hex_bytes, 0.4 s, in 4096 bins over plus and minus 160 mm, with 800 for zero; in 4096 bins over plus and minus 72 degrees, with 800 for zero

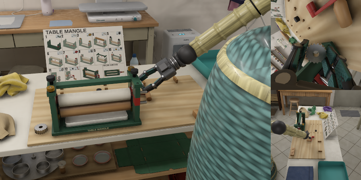R 52 588 1111, -81 56 -17, 50 52 -69, 46. Base. Camera 706, 1 49 87, 100 -2 0

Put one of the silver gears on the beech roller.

788AA77BF8B469AA22A9F800800800
